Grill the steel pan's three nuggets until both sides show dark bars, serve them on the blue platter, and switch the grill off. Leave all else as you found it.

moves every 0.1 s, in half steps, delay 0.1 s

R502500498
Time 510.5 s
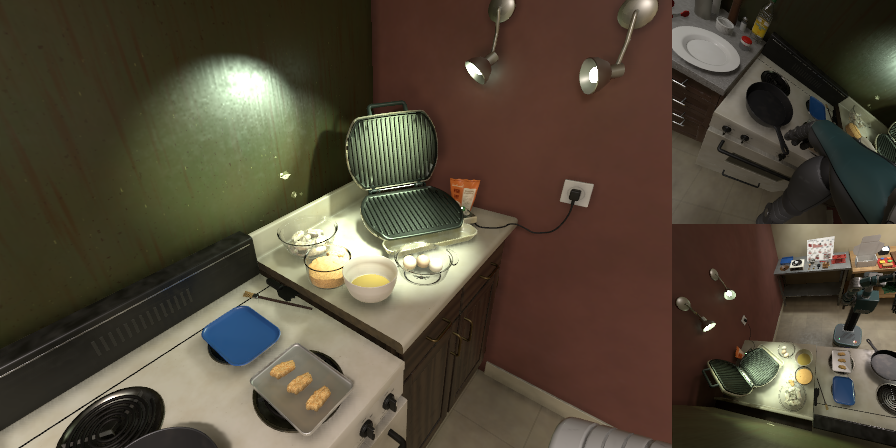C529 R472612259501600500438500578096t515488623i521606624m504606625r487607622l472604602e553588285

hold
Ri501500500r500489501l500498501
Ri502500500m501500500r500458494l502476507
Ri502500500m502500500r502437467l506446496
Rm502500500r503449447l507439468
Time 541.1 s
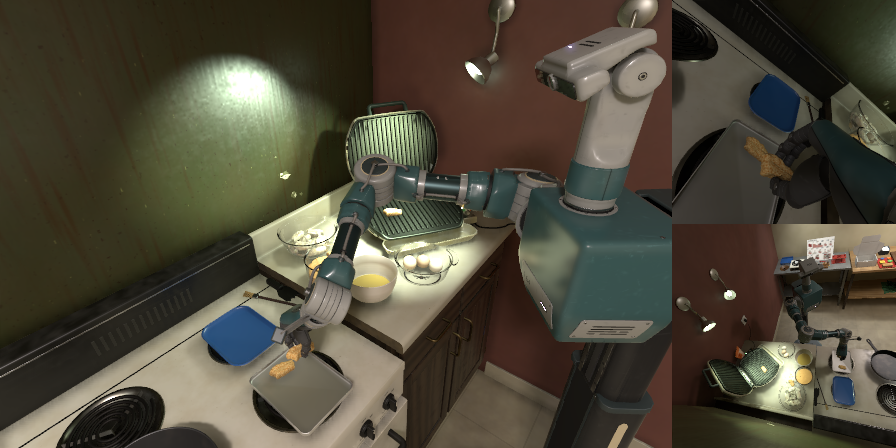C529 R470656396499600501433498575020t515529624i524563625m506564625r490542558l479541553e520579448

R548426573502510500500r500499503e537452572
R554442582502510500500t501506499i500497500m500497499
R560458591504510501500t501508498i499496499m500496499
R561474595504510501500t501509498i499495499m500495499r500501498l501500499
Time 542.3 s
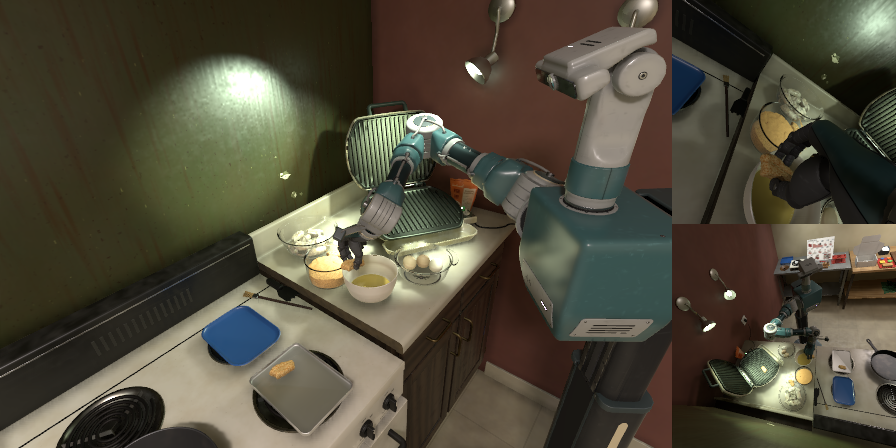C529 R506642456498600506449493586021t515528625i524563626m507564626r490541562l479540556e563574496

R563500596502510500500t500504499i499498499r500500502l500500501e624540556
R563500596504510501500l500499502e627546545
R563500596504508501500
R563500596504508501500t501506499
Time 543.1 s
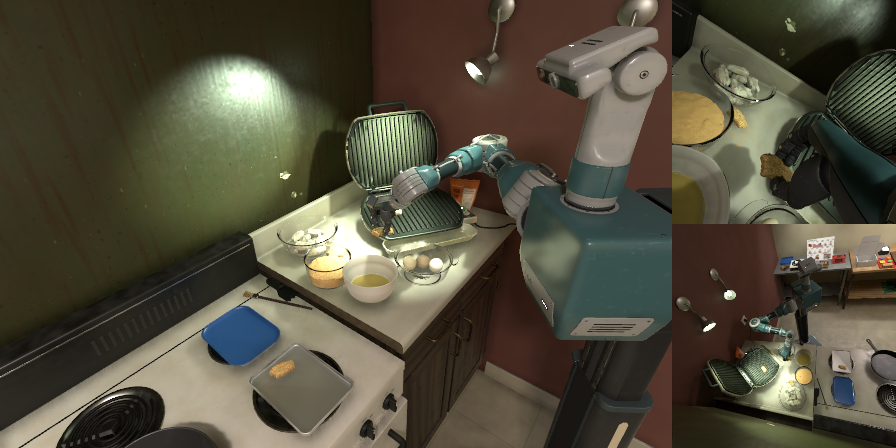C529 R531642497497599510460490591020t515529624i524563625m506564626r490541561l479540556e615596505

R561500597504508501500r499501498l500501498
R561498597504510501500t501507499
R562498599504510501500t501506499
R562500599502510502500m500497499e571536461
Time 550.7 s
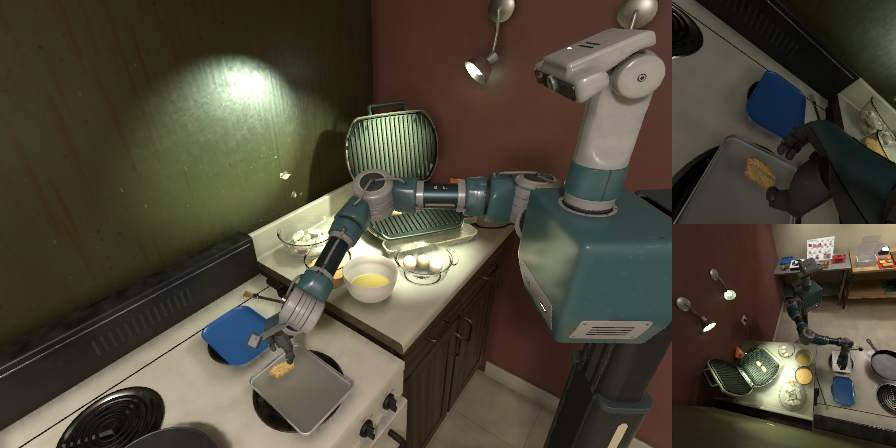C529 R456673401500600500437500578045t515517624i524576626m506577625r490540566l479539560e518592443

hold
hold
hold
hold
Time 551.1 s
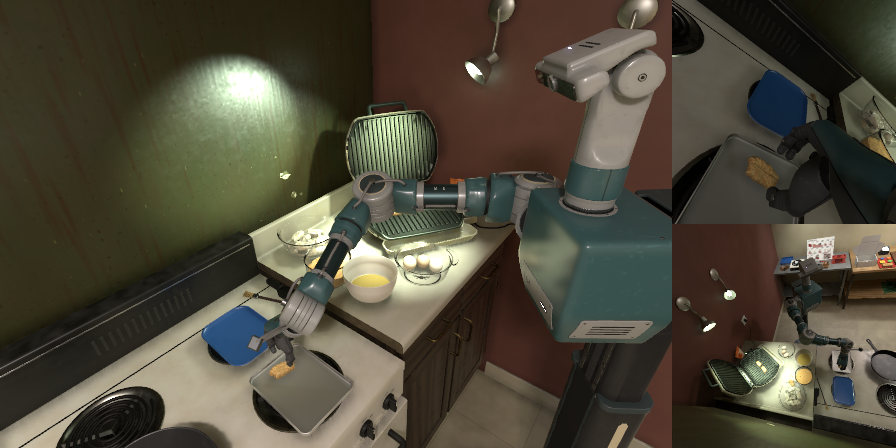C529 R456673401500600500437500578045t515517624i524576626m506577625r490541566l479539560e518592443

R503498497
hold
hold
R502498500
hold
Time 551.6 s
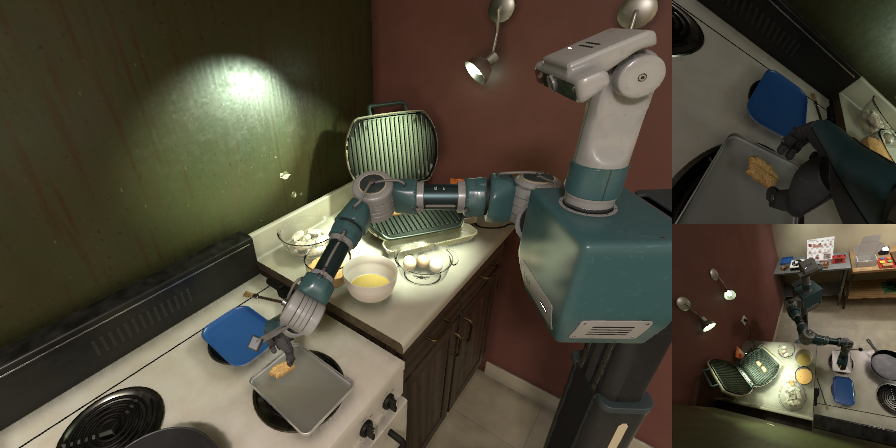C529 R456673401500600500437500578045t515517624i524576626m506577625r490540566l479539560e518592443

hold
R496520493500510500500
R491542488500520500500
R491556488500516500500
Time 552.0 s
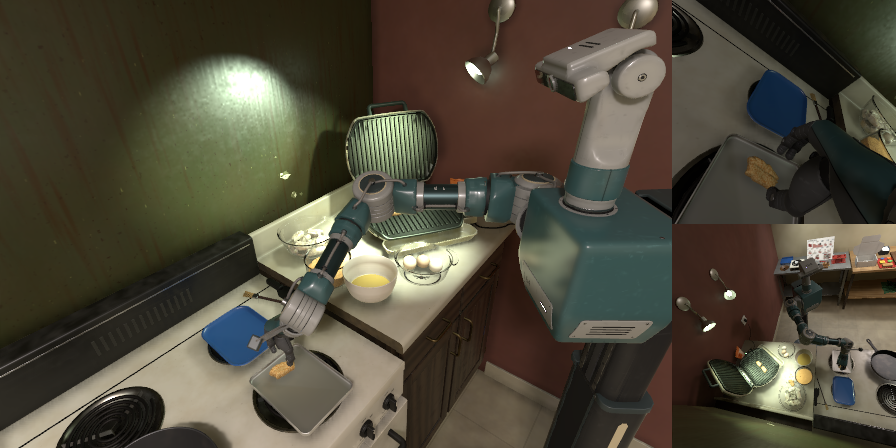C529 R456676400500600500441500581045t515517624i524576626m506577625r490540566l479539560e518596440

R496550493500508500500
R502532500
hold
hold
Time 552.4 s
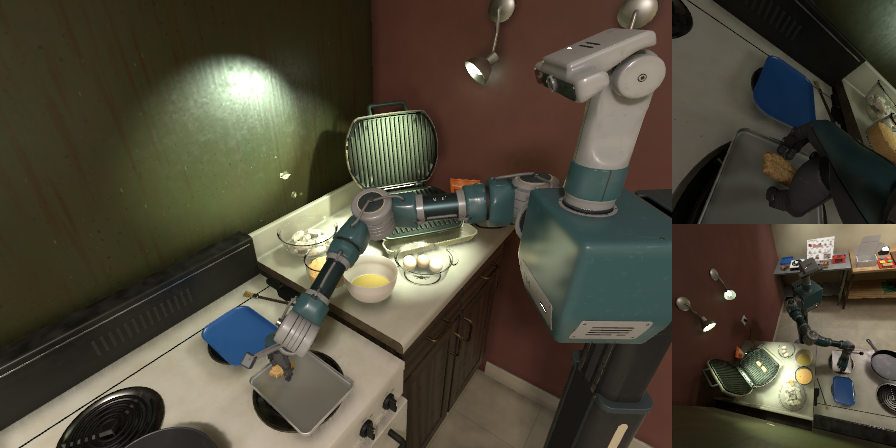C529 R455684399500600500446500584044t515517624i524576626m506576625r490540566l479539560e517601437

hold
Ri500501500
Rt500505500i500494500m500494500
Rt500511500i500488500m500489500
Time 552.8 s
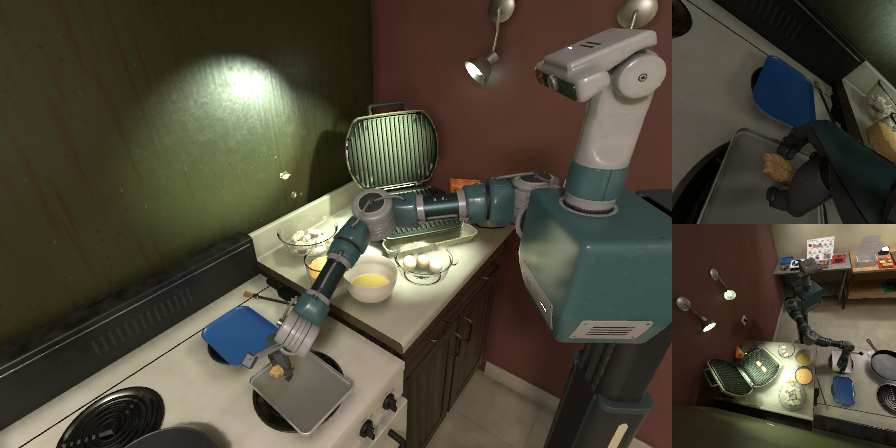C529 R455684399500600500445500584043t515518624i524575626m506575625r490540566l479539560e517601437

Rt500512500m500488500
Ri500494500m500495500
Rt500504500i500496500m500496500
Rt500501499i500497499m500498499
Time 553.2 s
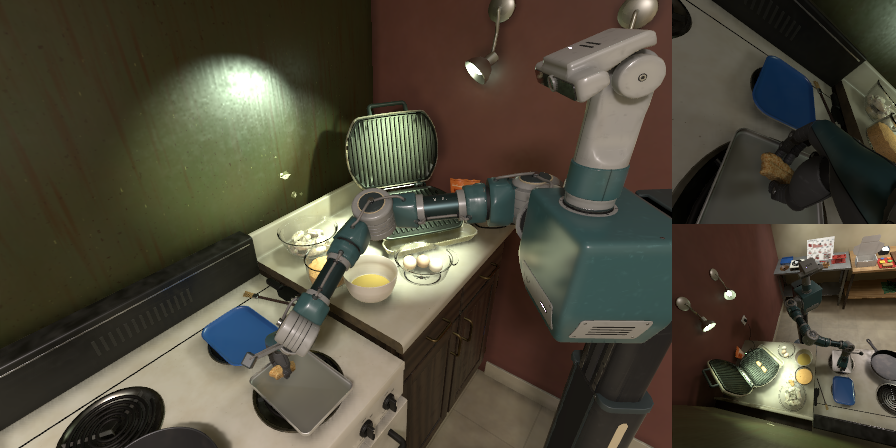C529 R455684399500600500445500584026t515525625i524566626m506567626r490540566l479539560e517601437

Rt501506499i499495499m500495499r500500499l500500499
Rt501511498i499493498m500493498r500500497l500500498
Rt501514497i499492498m500493498l501500497
Rr500500497
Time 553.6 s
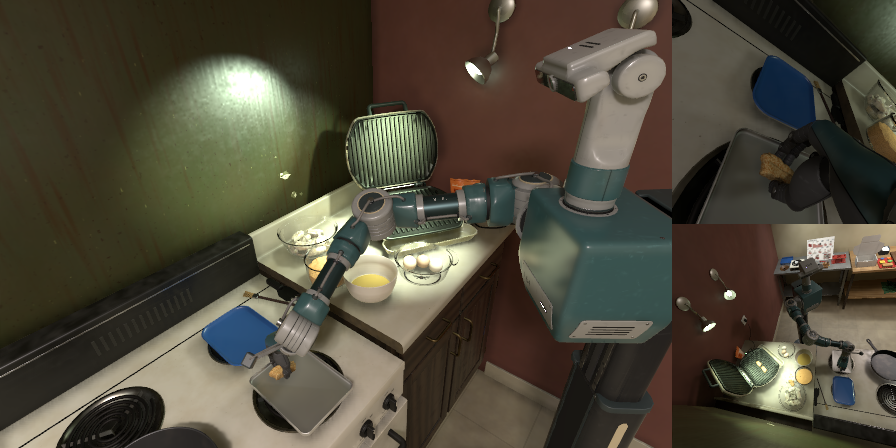C529 R455684399500600500445500584022t515527624i524563625m507564625r490540565l479539558e517601437

R502496498t501512497m499494498r500500497l501501497
R502486498r500500497
R502470498r500500497l500500498e498480500
R502454500t501510498r500500497l500500498e497470503
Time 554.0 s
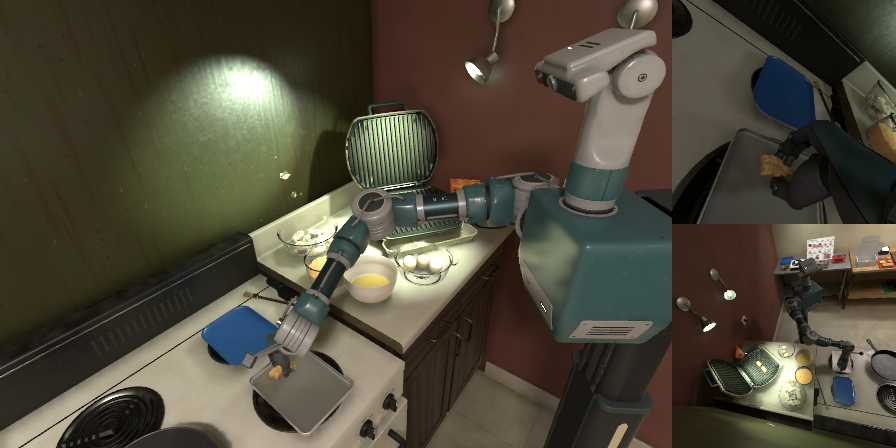C529 R455682399500600500445500584018t515529624i524562625m506563625r490540561l479540555e517599437

R502446500t501509498l500500498
R503450497t501507498m500496499r500501497l500501498
R502462498t501506498i499496499m500497499
R502480498t501505499i499497499r499501499l500501500
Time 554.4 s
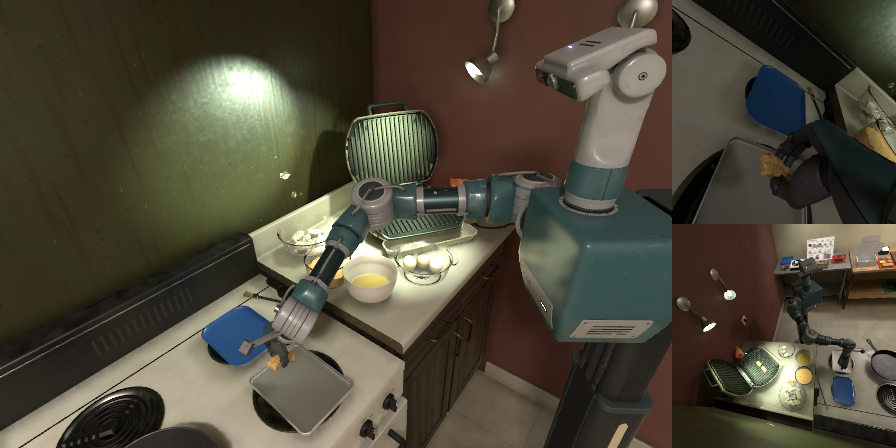C529 R455673399500600500445500584019t515529624i524561625m506563625r491541558l479540552e517593439

Rt501504499m500498499r499501501
Rt500505499m500497499l500500502
Rt500506499r500500501
R504496499t501509498i500496499m500496499
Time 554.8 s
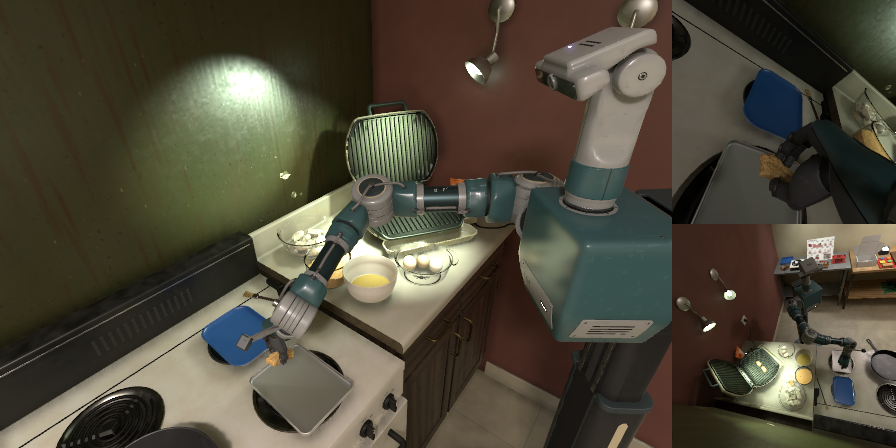C529 R455671399500600500445500584020t515527624i524562625m506563625r490542559l478540554e517593439

R509474504r500501499l500500499
R515448513500502500500l500501499
R525422527502504502500t501507499e510448537
R536410539502506502500m500497499
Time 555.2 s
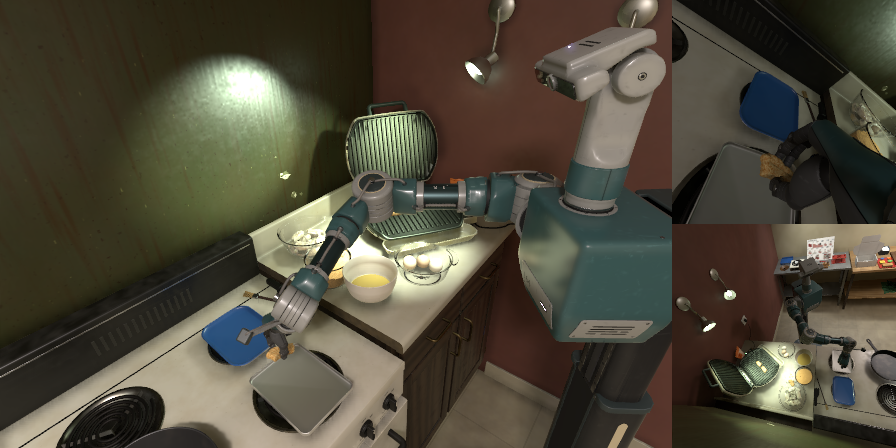C529 R457663402500600500447499585019t515528624i524561625m506563625r490542558l478541553e519587444

R547408551502506500500t500506499i499497500r500499501l501500500
R555418559502506500500t500505499m500498499l501499501
R563434570504506499500r500499502l501499502
R569450577504506499500t500504499r500499502e546464578
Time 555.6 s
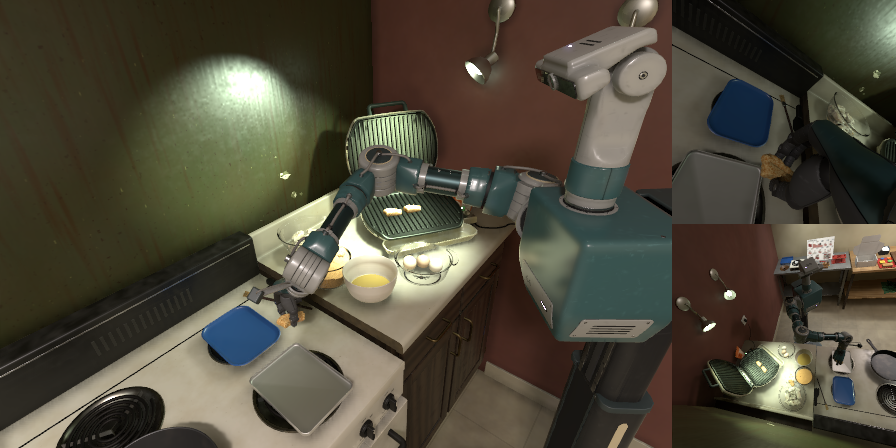C529 R465648413499600502450498586020t515527625i524562626m506563625r490541559l479541553e525577459

R575468583504506499500i500497499r500500503l500499502e553472580
R575482585502506500500i500498499l500499502e560484583
R577494587502506500500t501504499r500500502e566496583
R576498589502506500500m500498500r500499502l501500502e572500580
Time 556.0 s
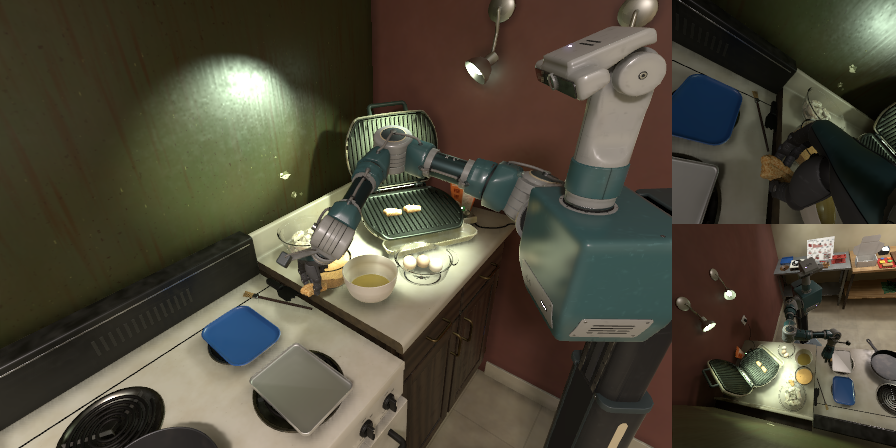C529 R480642430499600503453496588021t515526625i524562626m506563625r490541562l478539556e537573476

R578500589504504499500
R577500587504504499500t500506499
R577500587504506499500i499497499m500497499
R575498587502506502500l500500499
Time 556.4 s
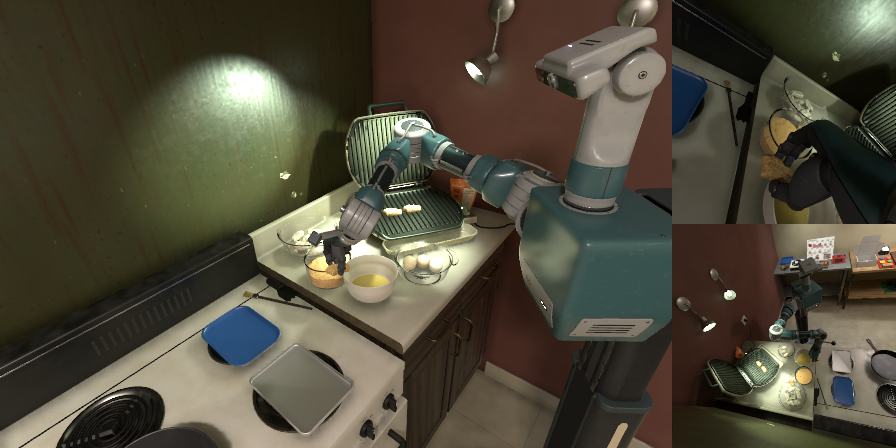C529 R495642449498600505456494590022t515526625i524562626m506563626r490540564l479539558e555574491

R575500587502506502500e611520563
R577500587502506500500t501505499i500498500e620524557
R577500585504506499500m500498499
R577500587l500500501
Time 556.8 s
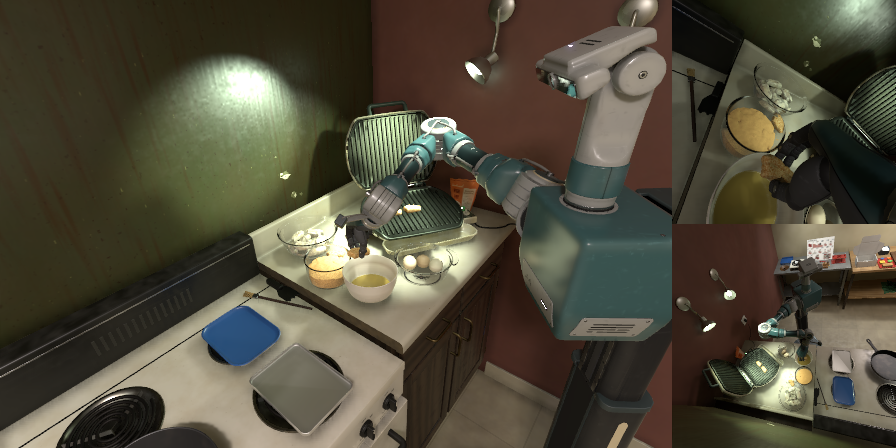C529 R510642467498600507460493591022t515526625i524562626m506563626r490540564l479539557e578580503

R575500587504504501500t500504499
R575500587502506502500
R575498587502506502500
R575498587502506502500r500500501
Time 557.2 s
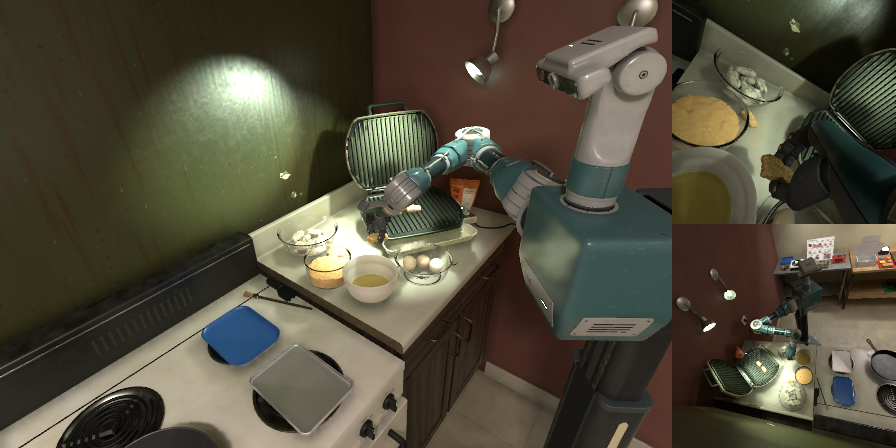C529 R525642485498600508463491593022t515526625i524562626m506563626r490540564l478539558e607592506

R577500587504506501500e637572471
R577500587504506501500e626570459
R575500587e618560450
R576500589504506499500t501505499e603548448
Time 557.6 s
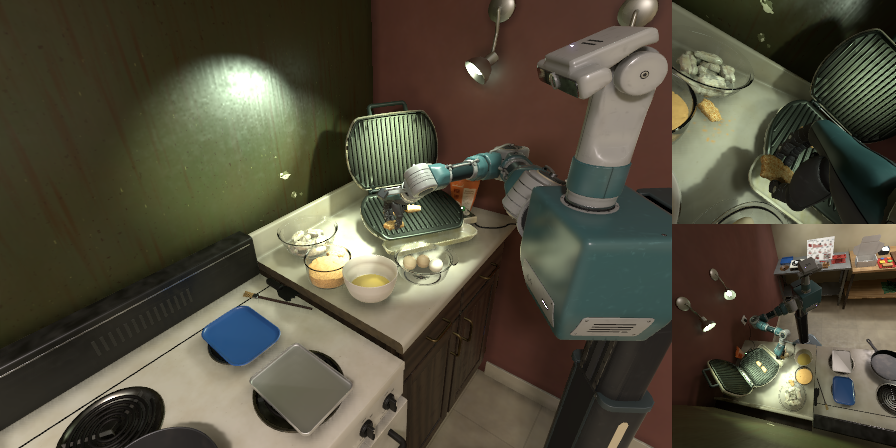C529 R542642506498599510467489594022t515526625i524562626m506563626r490540564l478539558e632605499

R575500587504506501500r500500499
R575500587504506501500
R575498587502506502500
R575498587502506502500t500506499m500497499e557520452
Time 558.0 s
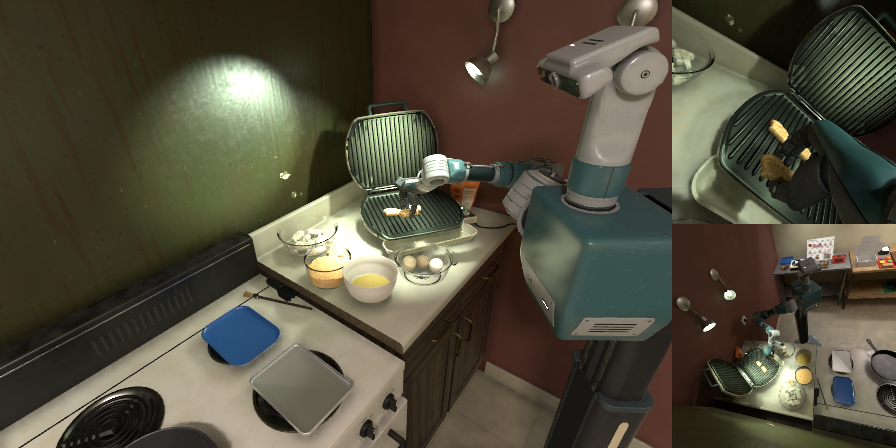C529 R556642522498599512470488595022t515526625i524562626m506563626r490540564l479539558e649610488

R573500588504506501500i499497499e549522456
R573502588504506501500l500500499e539516462
R571506588504506501500e530506471
R566514583504506501500e523506476
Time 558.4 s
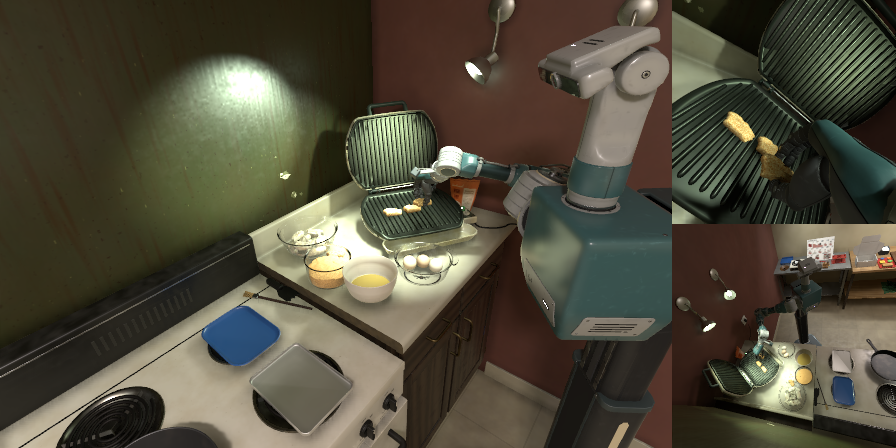C529 R571642540498599514474486596022t515526625i524562626m506563626r490540564l478539557e657613480

R550536566504506501500e511510485
R532558548504508501500e502516491
R512560526e497514497
R502548510e497514497
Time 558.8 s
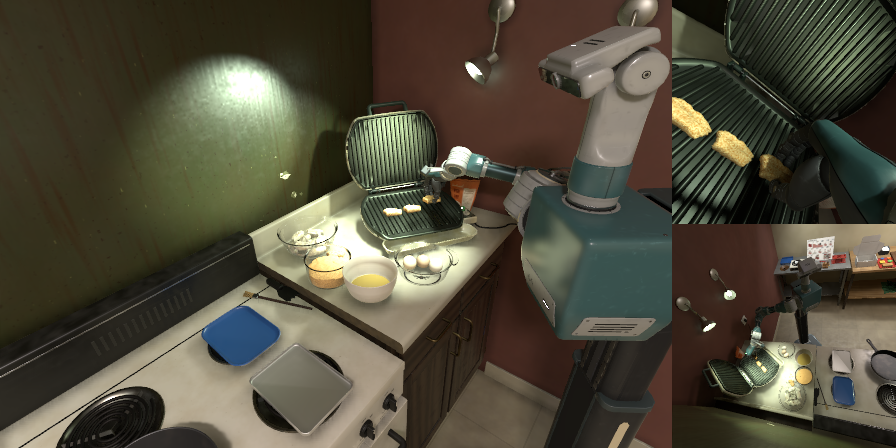C529 R581650553498599516479484596022t515526625i524562626m506563626r490540564l478539557e659616478

R496526501
hold
hold
hold
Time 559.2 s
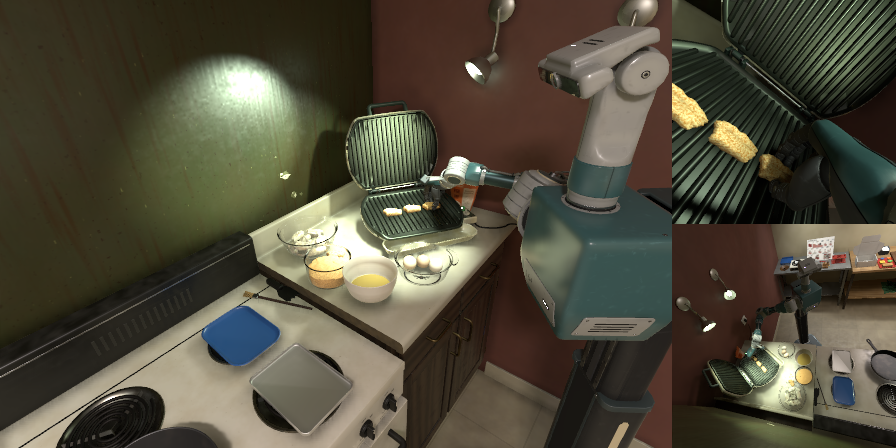C529 R581655554498599516479483596021t515526625i524562626m506563626r490540564l478539557e658617478

hold
hold
R496500499
hold
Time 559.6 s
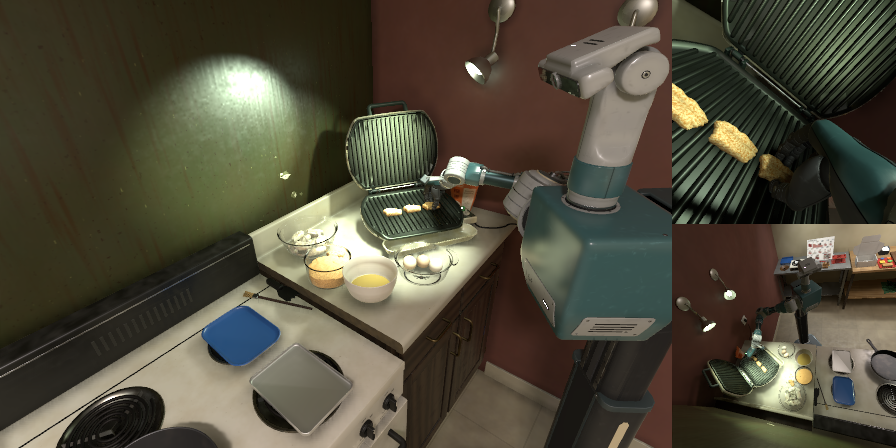C529 R581655554498599516479483596021t515526625i524562626m506563626r490540564l478539557e658617478

hold
hold
Rm500498499l501500500
Rt501502500i500501500m500501500l501500501
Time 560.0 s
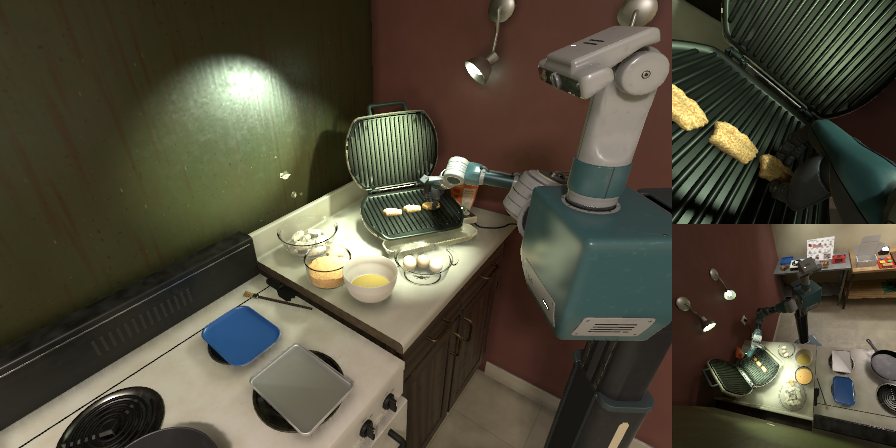C529 R580655554498599516479483596021t514526625i524562626m506563626r490540564l478539557e658617478

Rt501497500i500508500m500507500r500500502l500500502
Rt501494500i500512500m500510500l500500502
Rt500494499i500511499m500509499r500500502
Rt500495500i500506500
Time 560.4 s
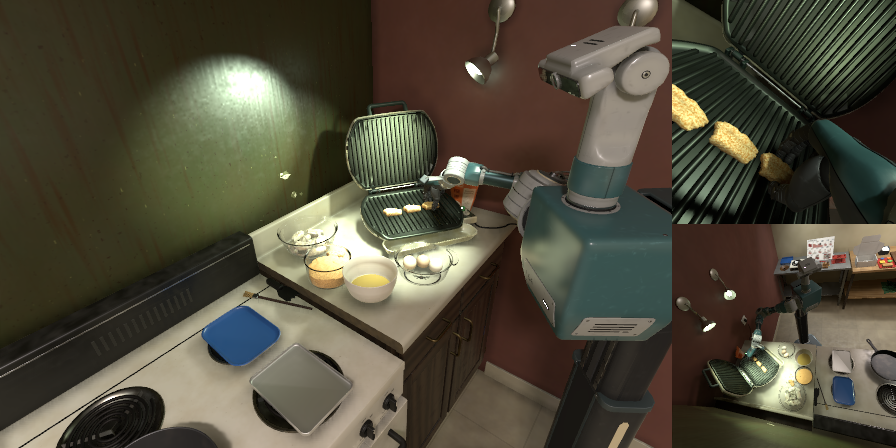C529 R580655554498599516479483596034t515522625i524571626m506571626r490540565l479539559e658617478

Rt500498500i500502500
hold
R499498496
R499494496
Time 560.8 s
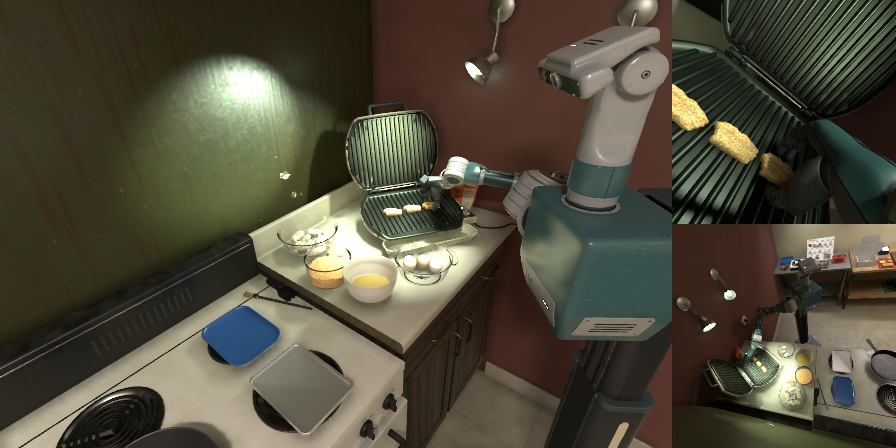C529 R580655554498599516479483596041t515519624i524575626m506575625r490540566l479539559e658617478

R499488496
R499476494
R498460492
R491440496505500503500
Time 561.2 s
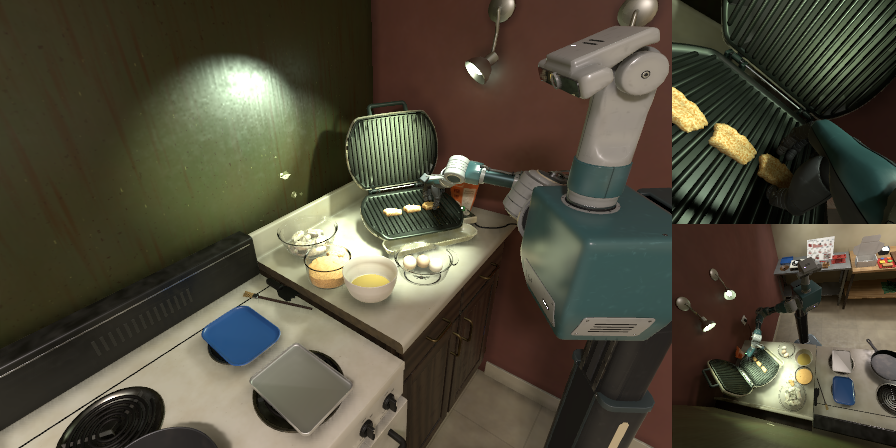C529 R580652554498599516479483596041t515519624i524575626m506575625r490540566l479539559e658615478

R481420504510500508500e491494512
R474404510514500509500e484494518
R470396513517500511500e480494521
R469392515517500511500e475488526
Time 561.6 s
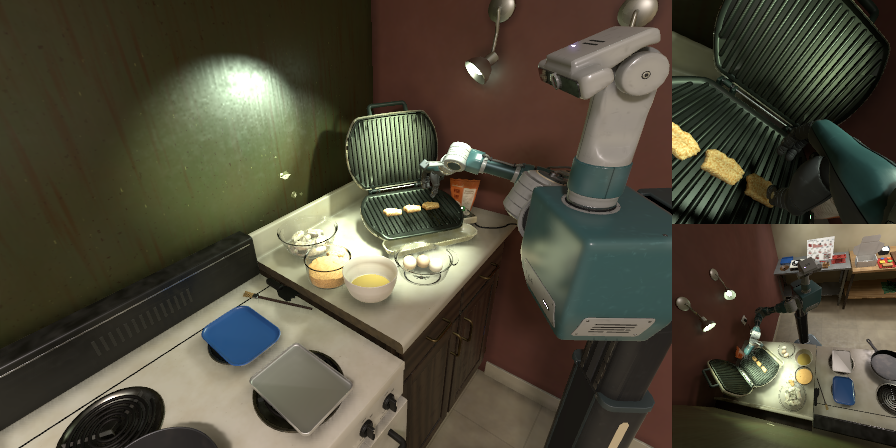C529 R576633556492596525480474594041t515519624i524575626m506575625r490540566l479539559e656614481

R470394519517500511500e472488529
R469396528515500511500e465484535
R469398534515500511500e463482535
R468400540517500511500e459480536
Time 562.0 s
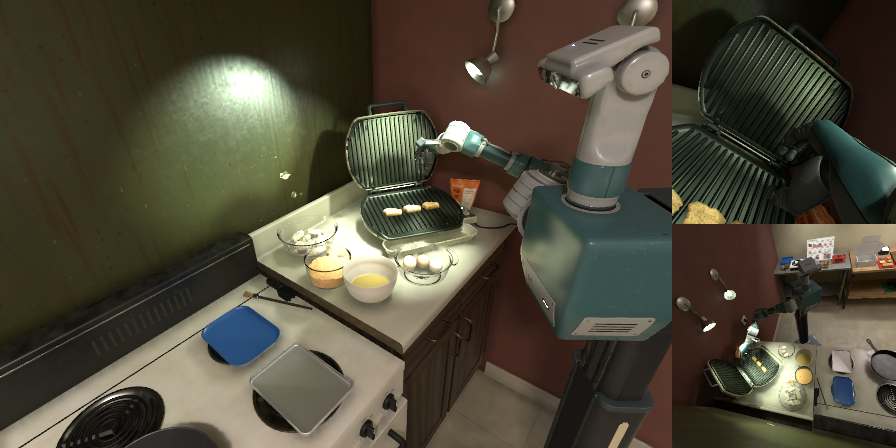C529 R570614560485593534482464592041t515519624i524575626m506575625r490540566l479539559e650611487

R469402544517500511500e453478537
R468406550514500509500
R468410557514500509500
R469416562514500509500
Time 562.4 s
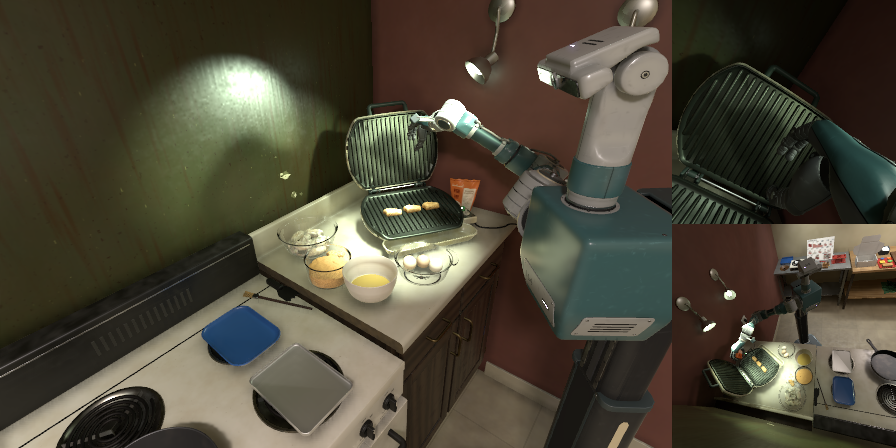C529 R563593572479587544485453587041t515519624i524575626m506575625r490540566l479539559e640605495

R470420568514500509500
R471422572514500509500
R470424575514500509500
R470426577514500509500
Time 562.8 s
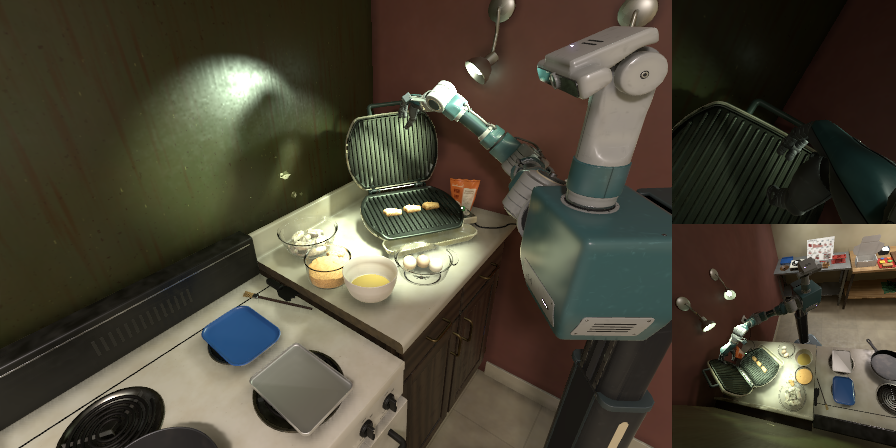C529 R557577588473582551488445583041t515519624i524575626m506575625r490540566l479539559e628598501

R470428577514500509500
R470436577514500507500
R472448576512500508500
R475474563510502506500
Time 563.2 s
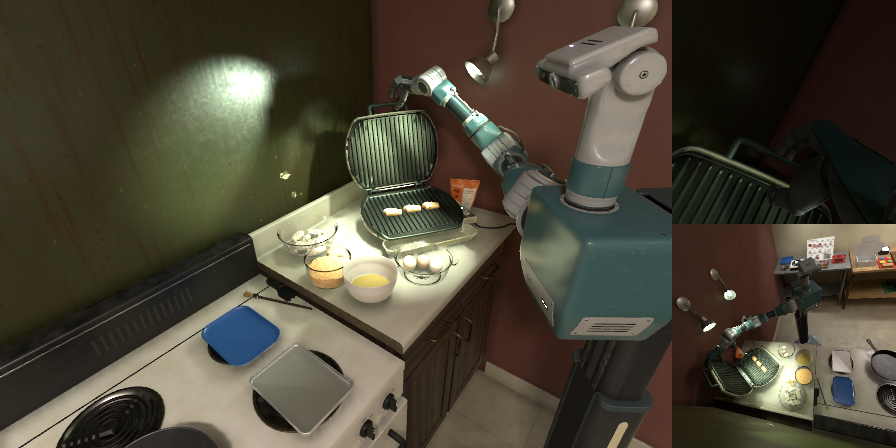C529 R551565602469577556490439578041t515519624i524575626m506575625r490540566l479539559e613590505

R482498545507502505500
R491506523
hold
hold
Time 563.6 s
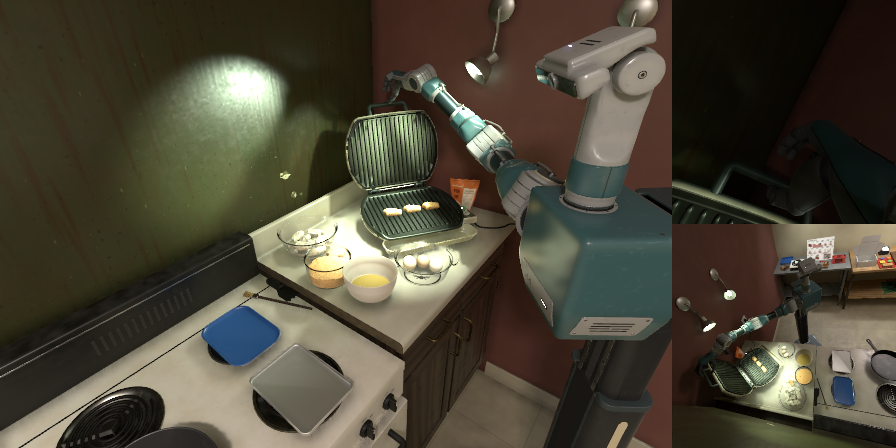C529 R547564611468574559492436576041t515519624i524575626m506575625r490540566l479539559e608588506

hold
hold
hold
hold
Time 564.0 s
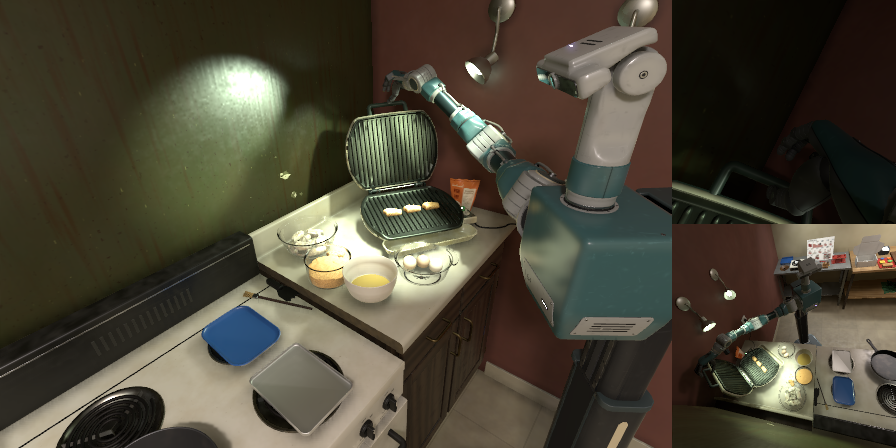C529 R547564611468574559492436576041t515519624i524575626m506575625r490540566l479539559e608588506

R505498495
hold
hold
hold
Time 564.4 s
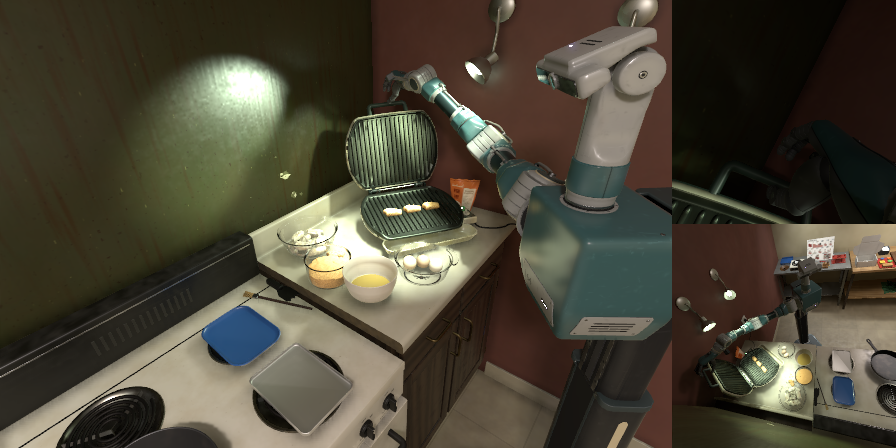C529 R548564610468574559492436576041t515519624i524575626m506575625r490540566l479539559e608588506

R498516509t500504500i500497500m500498500
R494534520t500503500i500498500m500499500
R488548529t500507499i500496500m500497500r500500499l500500499
R486546530t500502500i500498500m500497500r499500500l500500501
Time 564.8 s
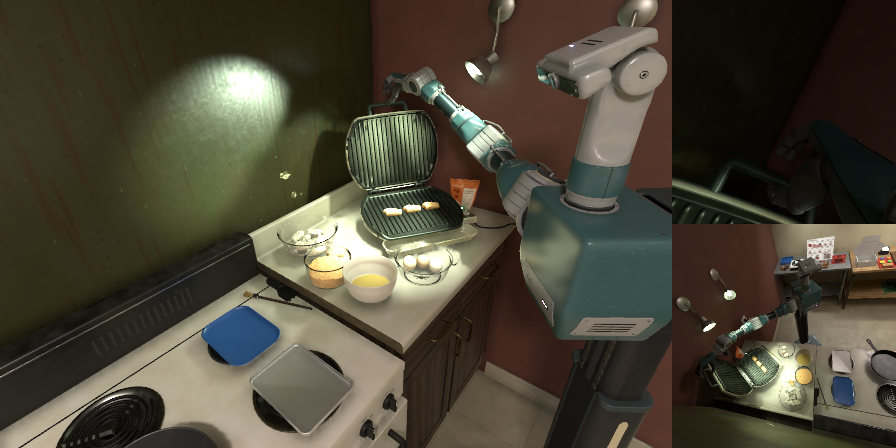C529 R546570615468574559492436576036t515522624i524572626m506574625r490540566l479539559e607588506

R485538526t500504500i500497500m500499500r499500500l501500500
R490528521t500499501i500499500m500499501r500500501l500500501
R496516509t500499500m500499500
Ri500501500
